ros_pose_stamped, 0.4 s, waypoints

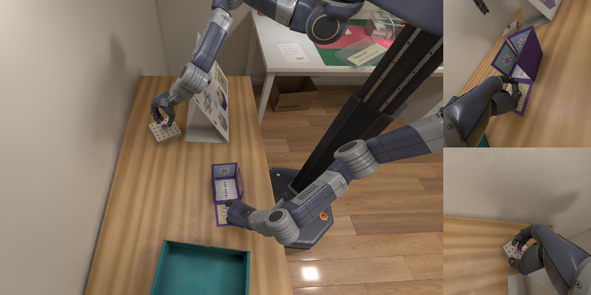R 506 -452 174, 12 6 -99, 34 -94 -2, 26, tips 15 27 124, 25 68 126, 6 69 126, -10 39 63, -21 39 57. L 489 -53 8, 0 -3 -100, -21 98 -3, 0, tips 33 -78 95, 28 -107 122, 5 -41 64, -10 -38 59, -22 -38 54. Base. Camera 724 73 788, -40 -41 -82, -76 65 5
right_pose: {position: {x: 0.5065, y: -0.4516, z: 0.1743}, orientation: {x: -0.983, y: -0.170, z: -0.063, w: 0.022}}
right_gripper: {position: 0.0264}
right_thumb: {thumb_x: 0.0152, thumb_y: 0.0272, thumb_z: 0.1244}
right_index: {index_x: 0.0252, index_y: 0.0678, index_z: 0.1262}
right_middle: {middle_x: 0.0057, middle_y: 0.0694, middle_z: 0.1262}
right_ring: {ring_x: -0.0095, ring_y: 0.0390, ring_z: 0.0627}
right_little: {little_x: -0.0213, little_y: 0.0395, little_z: 0.0565}
left_pose: {position: {x: 0.4891, y: -0.0531, z: 0.0084}, orientation: {x: -0.107, y: 0.994, z: -0.014, w: 0.000}}
left_gripper: {position: 0.0000}
left_thumb: {thumb_x: 0.0331, thumb_y: -0.0777, thumb_z: 0.0948}
left_index: {index_x: 0.0285, index_y: -0.1073, index_z: 0.1218}
left_middle: {middle_x: 0.0054, middle_y: -0.0406, middle_z: 0.0641}
left_ring: {ring_x: -0.0098, ring_y: -0.0375, ring_z: 0.0586}
left_little: {little_x: -0.0219, little_y: -0.0376, little_z: 0.0543}
base: {forward: 0.0000, left: 0.0000, turn_left: 0.000}

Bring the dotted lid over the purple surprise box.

right_pose: {position: {x: 0.4937, y: -0.4925, z: 0.1708}, orientation: {x: -0.999, y: -0.020, z: -0.039, w: 0.013}}
right_gripper: {position: 0.0438}
right_thumb: {thumb_x: 0.0152, thumb_y: 0.0172, thumb_z: 0.1244}
right_index: {index_x: 0.0242, index_y: 0.0762, index_z: 0.1258}
right_middle: {middle_x: 0.0057, middle_y: 0.0765, middle_z: 0.1255}
right_ring: {ring_x: -0.0096, ring_y: 0.0402, ring_z: 0.0650}
right_little: {little_x: -0.0213, little_y: 0.0395, little_z: 0.0585}
left_pose: {position: {x: 0.4889, y: -0.0530, z: 0.0073}, orientation: {x: -0.106, y: 0.994, z: -0.012, w: 0.000}}
left_thumb: {thumb_x: 0.0333, thumb_y: -0.0778, thumb_z: 0.0949}
left_index: {index_x: 0.0285, index_y: -0.1057, index_z: 0.1224}
left_middle: {middle_x: 0.0056, middle_y: -0.0402, middle_z: 0.0646}
left_ring: {ring_x: -0.0097, ring_y: -0.0379, ring_z: 0.0590}
left_little: {little_x: -0.0217, little_y: -0.0377, little_z: 0.0542}
base: {forward: 0.0000, left: 0.0001, turn_left: 0.000}
